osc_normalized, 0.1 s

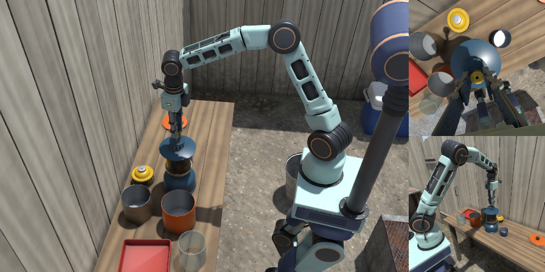R 555 -4 302, 0 0 -100, -8 -100 0, 26. Base. Camera 147 981 1236, 22 -71 -67, -96 -29 -1

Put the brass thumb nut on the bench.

[-0.068, -0.108, -0.007, 0.000, -0.002, -0.104, 0.70, 0.000, 0.000, 0.000]
